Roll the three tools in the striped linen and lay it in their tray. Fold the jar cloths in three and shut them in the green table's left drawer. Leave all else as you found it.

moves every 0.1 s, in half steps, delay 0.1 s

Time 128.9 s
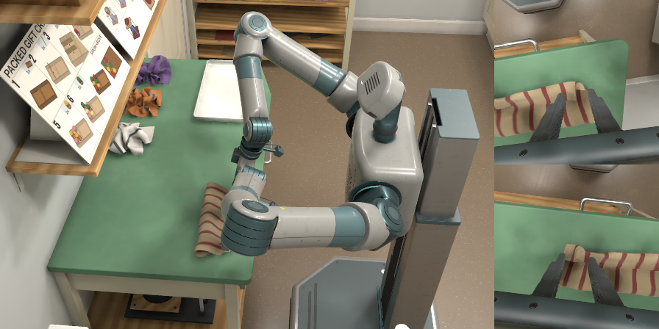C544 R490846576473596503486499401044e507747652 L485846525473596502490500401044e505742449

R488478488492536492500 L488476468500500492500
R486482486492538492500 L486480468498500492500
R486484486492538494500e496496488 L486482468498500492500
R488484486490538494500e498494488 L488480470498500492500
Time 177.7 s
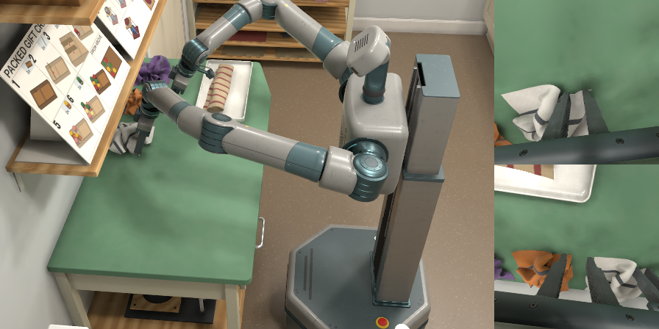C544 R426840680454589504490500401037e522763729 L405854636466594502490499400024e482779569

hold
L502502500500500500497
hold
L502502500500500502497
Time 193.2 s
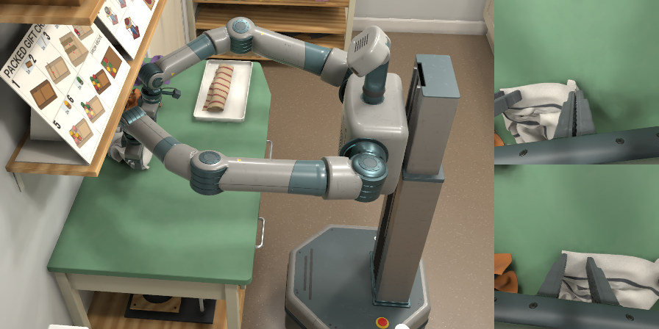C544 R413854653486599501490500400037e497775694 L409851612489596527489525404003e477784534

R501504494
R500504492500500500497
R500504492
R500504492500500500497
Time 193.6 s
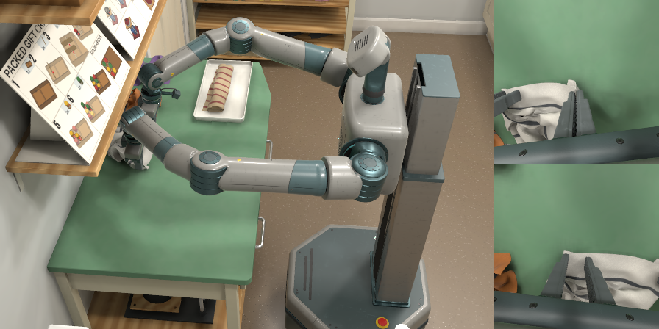C544 R413854652486599501490500400030e496775693 L409851612489596526489525404003e477784534

R500504490
R502504489500500500497
R502506489
R502506489498500500497
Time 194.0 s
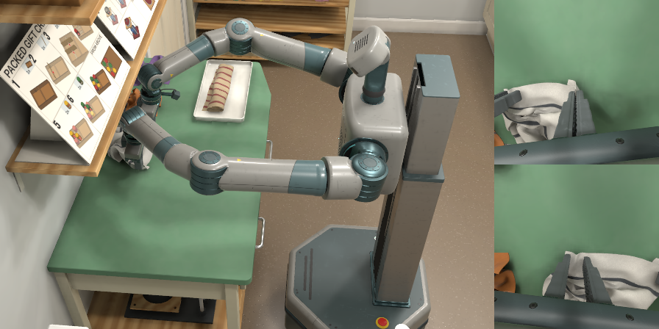C544 R413854651486599502490500400024e496775692 L409851612489596526489525404003e477784534

R502504487
R502504487498500500497
hold
R502506491500500500497
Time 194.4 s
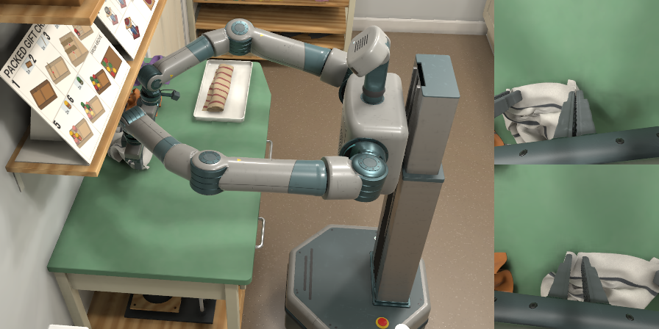C544 R413854650486599501490500401018e496775691 L409851612489596526489525404003e477784534

hold
R503504495500500500497
hold
R504504497498500500497
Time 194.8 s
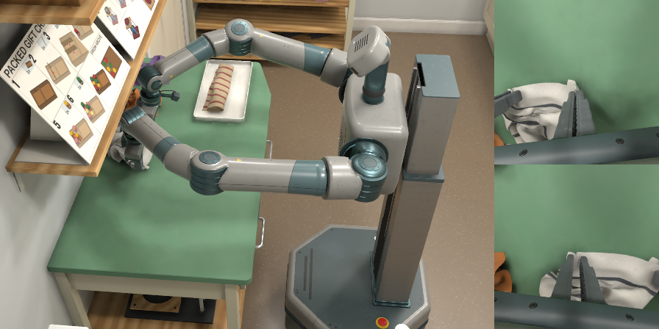C544 R413854649486599502490500401013e496775691 L409851612489596526489525404003e477784534

hold
R502504500500500500497
hold
R502504498500498500497
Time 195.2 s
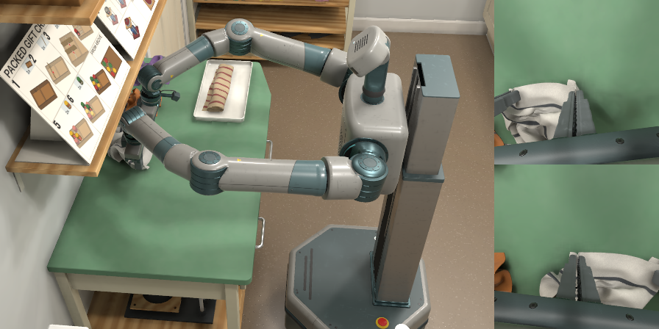C544 R413854649486599501490500401004e496775691 L409851612489596526489525404003e477784534

hold
hold
hold
R509498492496500501500 L509496494496500503504
R516492487495500503504 L516494489491500506500e505478493
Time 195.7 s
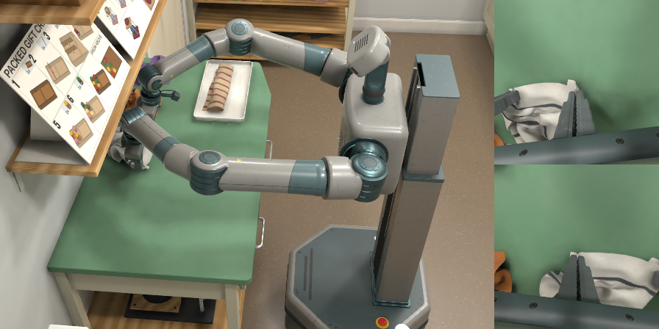C544 R413854650486599501490500400002e496775691 L409851612489596526489525404003e477784534

R527482480491500508500 L526488478485498509500
R536470475488500511500 L537484472484498511500
R546462466488500513500 L547476462484498511500
R555460458490500512500 L555472457486498513500
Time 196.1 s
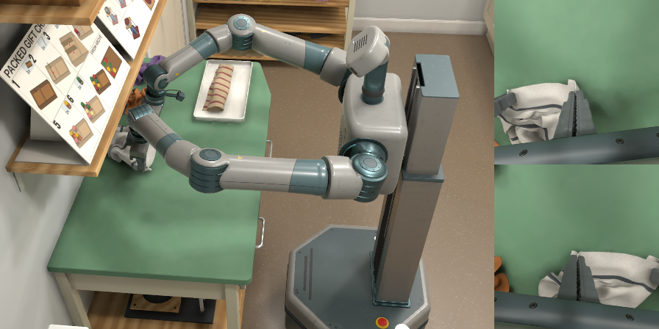C544 R416852646482598497490495401002e498772697 L413850608484597519489518402003e478778530

R558460454494498513500 L557468450490498512500
R560460451496498513500 L559466449496498513500
R560462451498500513500 L559464449498500511500
R560464451500500510500 L559464449500500510500e529464429
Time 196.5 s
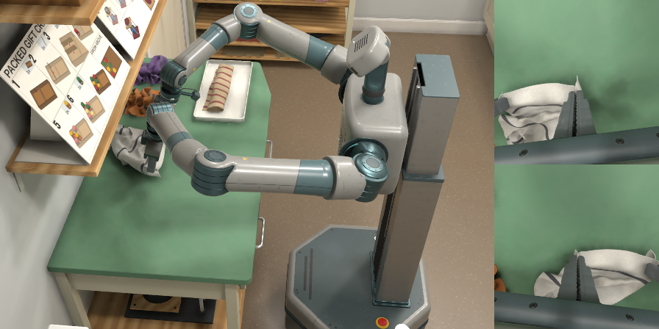C544 R426845639473596493492490401002e503765704 L422845600475596513489510401003e482769518

R558460452500500510500e513456491 L557460450500500510500
R556456452500500510500 L555456450502500510500
R552450455500500510500 L552450453502500510500
R546446456500500510500 L548446454500500510500
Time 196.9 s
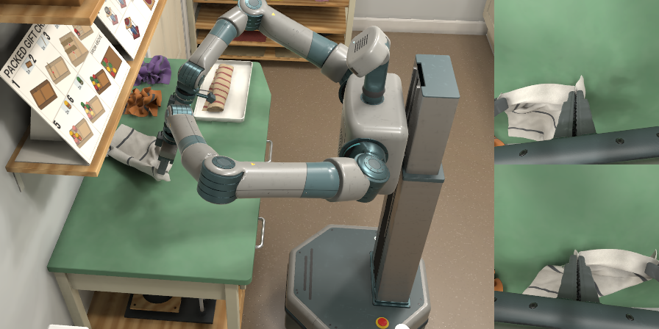C544 R436838630466594493492490401002e506757704 L432838591468594513488510401003e488762505

R541438459502500510500 L540438457500500508500
R537434462502500508500 L535432462500498508500
R532428465502500508500 L532428465501498506500e535466460
R526424468500500508500 L528426466499500506500e536464464
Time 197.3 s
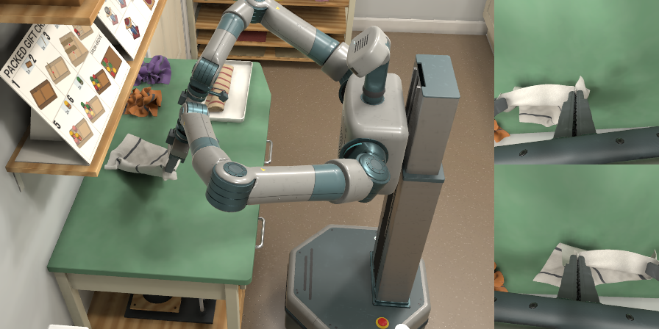C544 R444828622460591494492490401002e509749701 L440827583462591514488510401003e494757494

R524422469500500508500 L524422469499500506500e535466469
R523422471 L521420471500500508500e533470471
R519420474501502506500 L519420474e532470475
R516418476501502506500 L515418475501500506500
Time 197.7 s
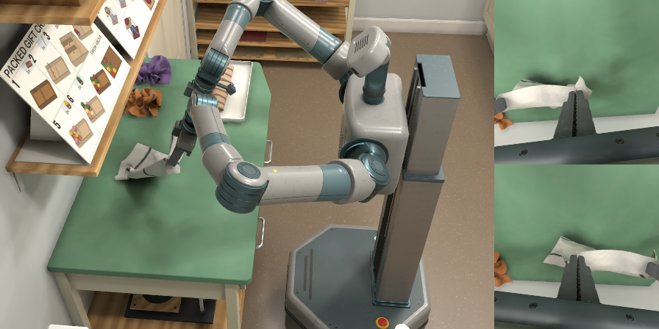C544 R448814616456589494493490401002e512740697 L444814577458589514488510401003e501750488

R514418479502500508500 L514416477501500506500
R513416481499500506500e521462482 L511414482500500508500
R509414486499500506500e523462483 L509416486499498506500
R506414491499500506500 L506414491499498506500
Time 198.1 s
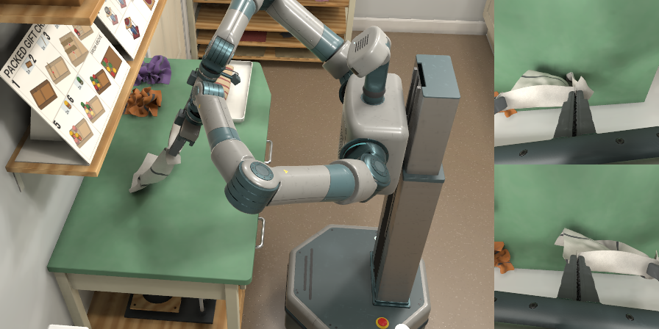C544 R451799612452588495493490401002e516732694 L447799573454588515487510401003e507745483

R503414493501500506500 L505414493501500506500
R501416494501500506500 L501414494499500506500e519470504
R501422494501500506500 L501422494501500506500e518470507
R503434495499500506500 L501434496
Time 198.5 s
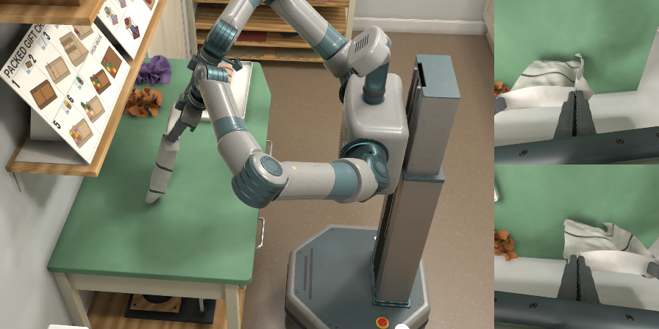C544 R451784610449586495493490401002e521726691 L447784571451586515487510401003e511740483

R502448498 L502450498501500504500
R502464498501500504500 L502462500
R500478500
L502488502
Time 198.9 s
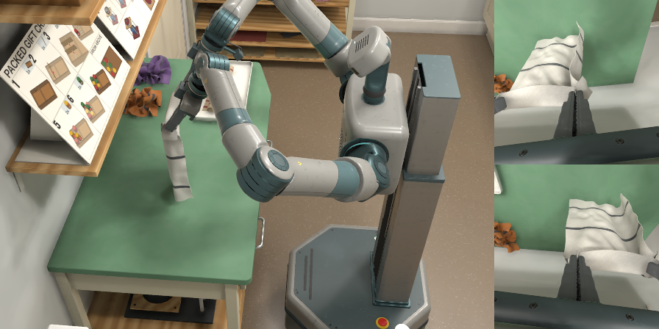C544 R451774609447585495493490401002e523723689 L447774570449585515487510401003e514736484

hold
hold
hold
hold
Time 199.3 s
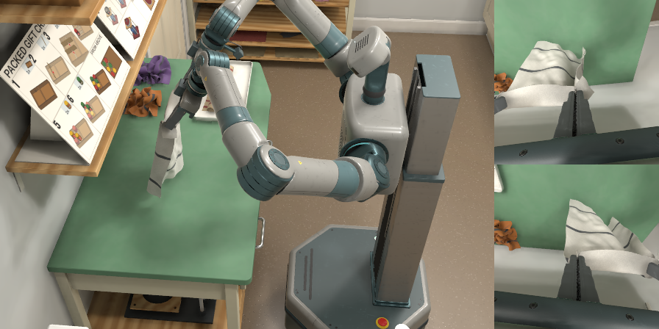C544 R451773609446584495493490401002e523722689 L447772570449585515487510401003e514735484

hold
R503498504 L503500504
hold
hold
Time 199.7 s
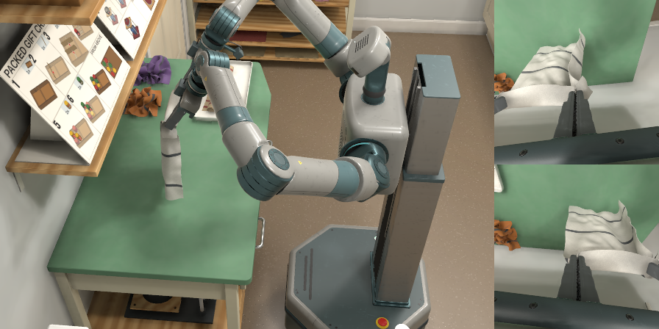C544 R451773609446584495493490401002e523722689 L447772570449585515487510401003e514735484

L503498504
hold
hold
hold
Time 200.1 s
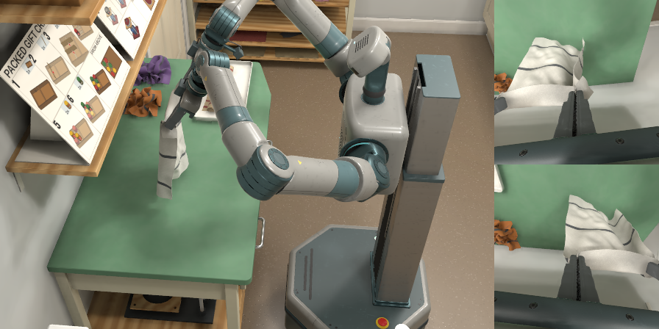C544 R451773609446584495493490401002e523722689 L447773570449585515487510401003e514735484

E503498
E518488
E539474
E552465
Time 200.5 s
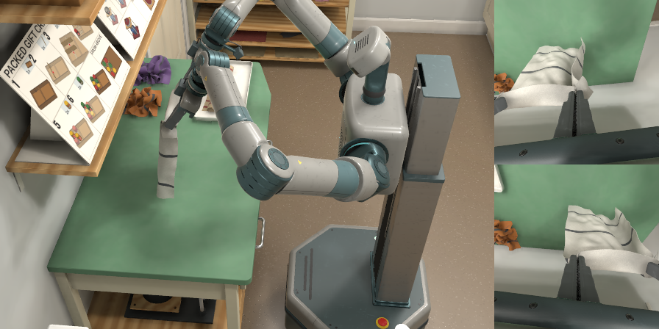C544 R451773609446584495493490401002e523722689 L447773570449585515487510401003e514735484

E545469
hold
hold
hold
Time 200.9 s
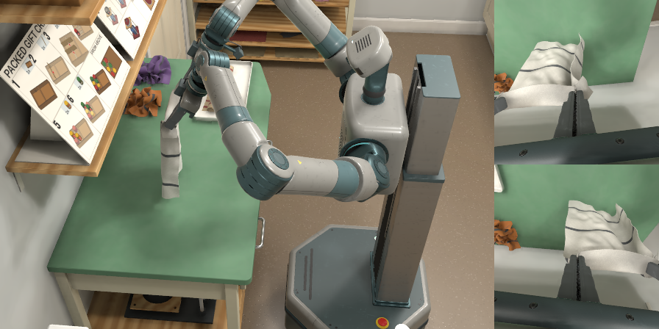C544 R451773609446584495493490401002e523722689 L447773570449585515487510401003e514735484

hold
hold
hold
hold
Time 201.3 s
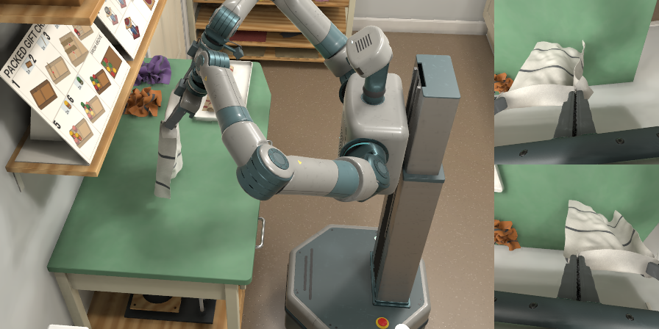C544 R451773609446584495493490401002e523722689 L447773570449585515487510401003e514735484

hold
hold
hold
hold
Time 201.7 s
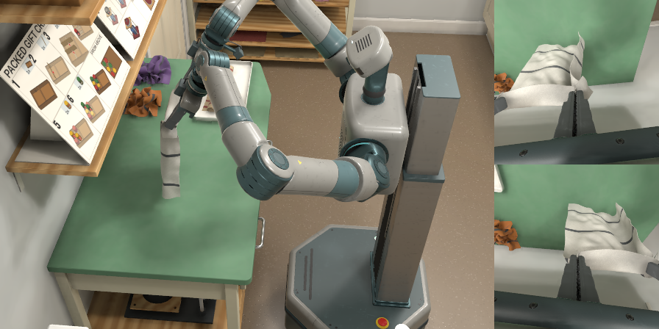C544 R451773609446584495493490401002e523722689 L447773570449585515487510401003e514735484

hold
hold
hold
hold
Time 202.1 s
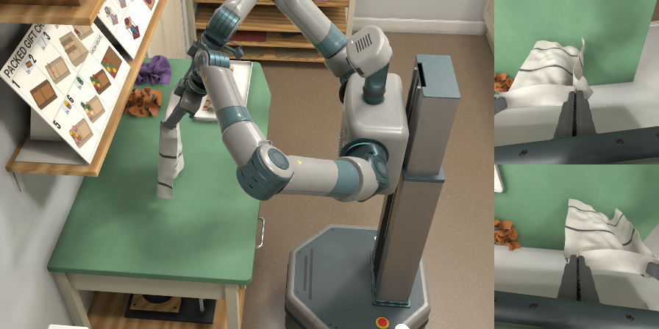C544 R451773609446584495493490401002e523722689 L447773570449585515487510401003e514735484

hold
hold
hold
hold
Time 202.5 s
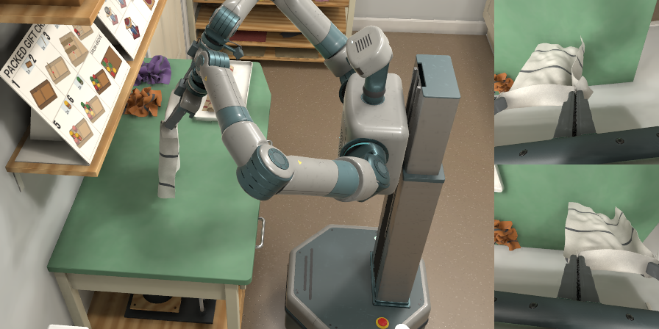C544 R451773609446584495493490401002e523722689 L447773570449585515487510401003e514735484

hold
hold
hold
hold
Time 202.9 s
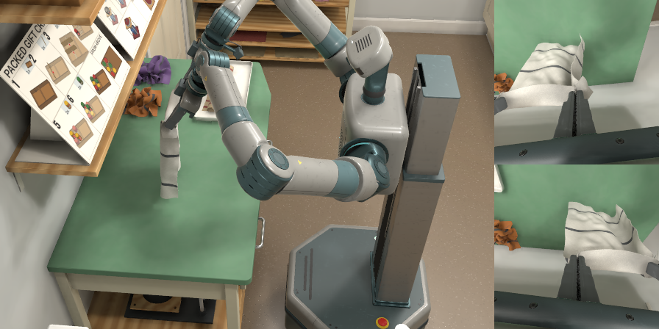C544 R451773609446584495493490401002e523722689 L447773570449585515487510401003e514735484

hold
hold
hold
hold
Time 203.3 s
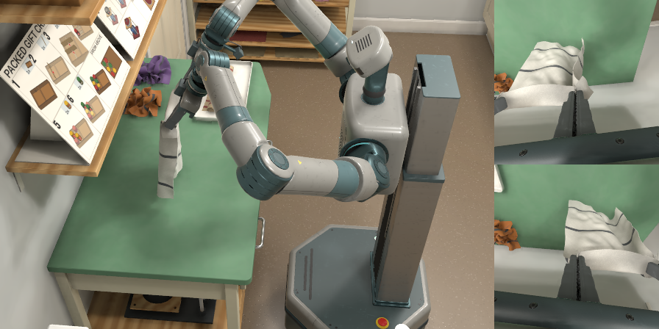C544 R451773609446584495493490401002e523722689 L447773570449585515487510401003e514735484

hold
hold
hold
hold
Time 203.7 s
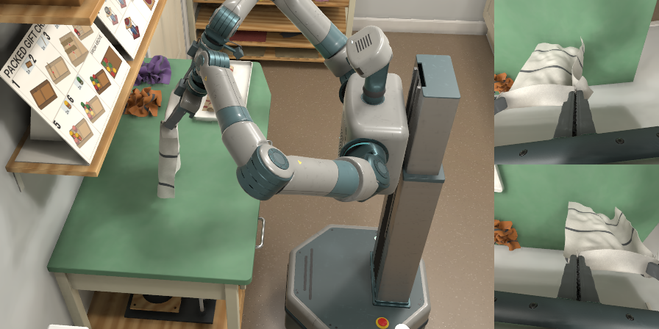C544 R451773609446584495493490401002e523722689 L447773570449585515487510401003e514735484

hold
hold
hold
hold
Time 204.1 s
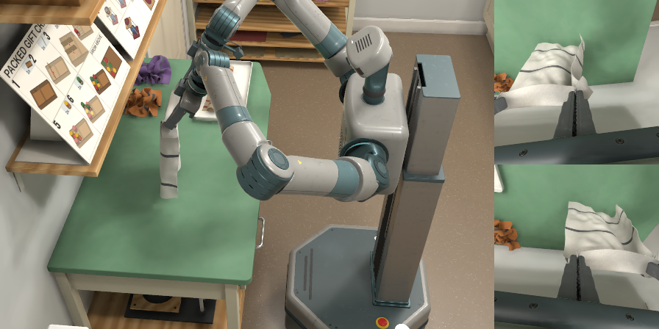C544 R451773609446584495493490401002e523722689 L447773570449585515487510401003e514735484

hold
hold
hold
hold
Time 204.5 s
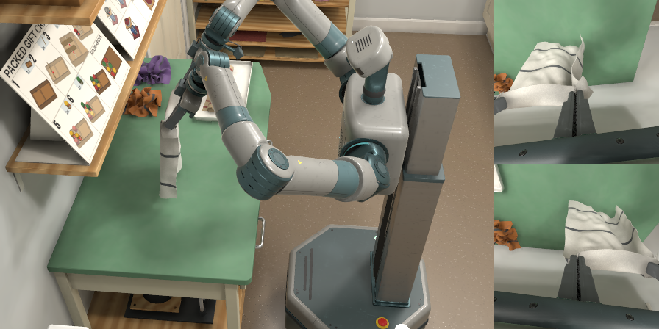C544 R451773609446584495493490401002e523722689 L447773570449585515487510401003e514735484

hold
hold
hold
hold
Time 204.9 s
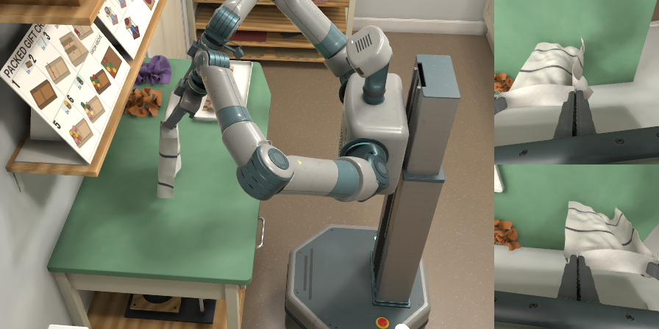C544 R451773609446584495493490401002e523722689 L447773570449585515487510401003e514735484

hold
R500500498 L498498496
R494500492 L494500490
R486500484 L486500482
R481500478 L481502478
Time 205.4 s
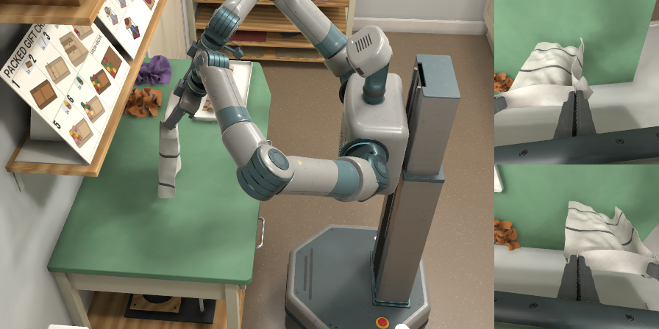C544 R450773609447584495493490401002e523722689 L446773570449585515487510401003e514736484

R477502471 L475502469
R473502467 L471502463
R469502463 L469500461
R467502463e479510451 L469502461
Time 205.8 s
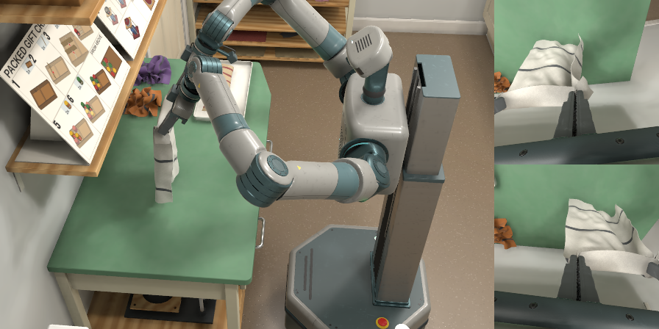C544 R446774604447585496493490401002e520724683 L442774564449585515487510401003e513739481

R467504463498500500500e479510453 L467506461e498512490
R469510469 L469510465498498500500
R478522485498500496500 L478520483498498496500
R490534506498500494500 L492534504498500494500
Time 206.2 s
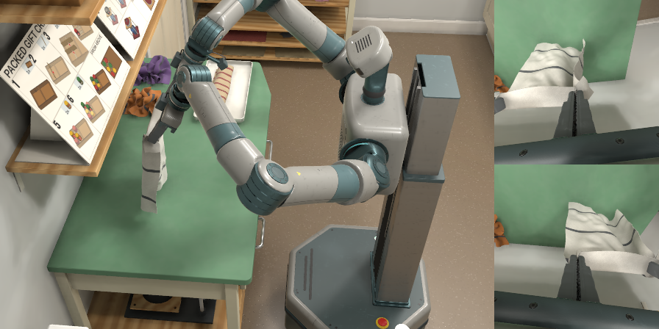C544 R439775597447585495493490401002e516725675 L435775557449585515487510401003e514741478

R503540524498500492500 L503540522498500492500
R515540532498500492500 L513542532498500492500
R523540535500500490500 L523538535498500490500
R527536535500500488500 L527536533498500490500
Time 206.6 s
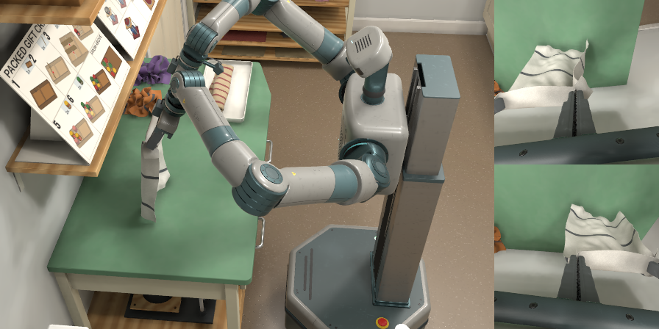C544 R439782599451587494493489401002e514729677 L435782559453587514488510401003e511743480

R531536533500500488500 L531536531498502488500
R533534531498498488500 L533536529498502488500
R535534531498498488500 L535534529498502488500
R537534531498500488500 L537532529498500490500e490498518
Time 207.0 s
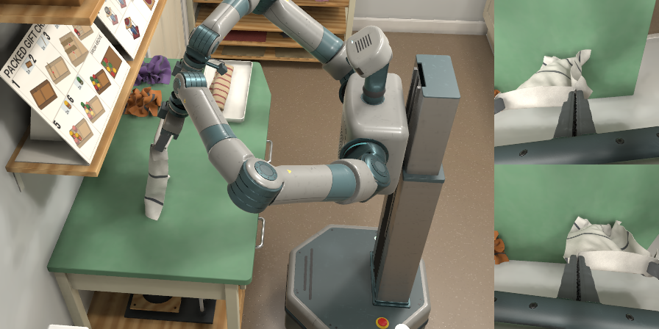C544 R444789605457590494492490401002e513731684 L439789565459590514488510401003e508744483

R539534529500500488500 L537532529498500490500
R539534527500500490500 L539534527498500490500
R539534523500500490500e501512524 L539536523498500488500
R540536519498500490500e501510522 L540536517500500490500
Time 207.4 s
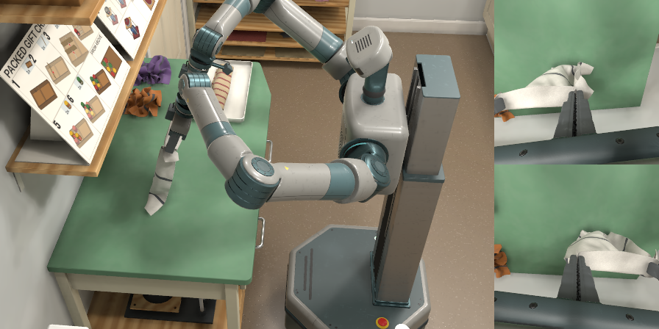C544 R450795610463593493492489401002e514734690 L446795570465593513488509401003e506744486

R542536517498500490500 L542536515500502490500
R542534513498500490500 L544536513500502490500
R544534513500498490500 L544536511498500490500
R542536513500498490500 L542534511498500490500
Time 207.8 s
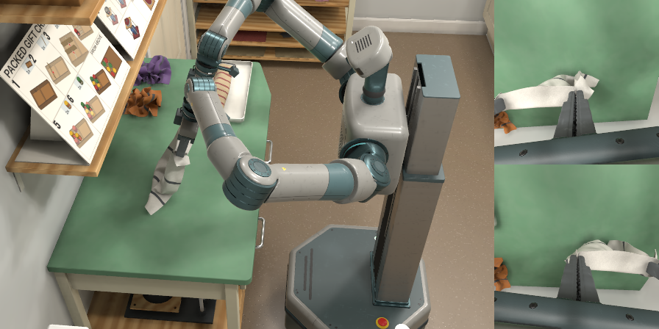C544 R457802612469595492492489401002e515735695 L453802573471595513488510401003e505745486

R544536513500500490500 L542536511498500492500
R542536513500500490500 L542534511498500492500
R538530511500500492500 L538532509498500492500
R534526509500500494500 L534526509e494504506
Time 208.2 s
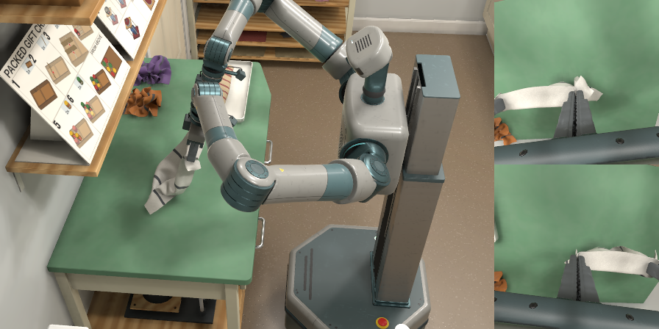C544 R464809615475596492491489401002e514738698 L460809575476596512489510401003e504747486

R526520507500500496500 L526520507500500494500e496502504
R520514507500500496500 L520512505
R512508504 L512506502
hold
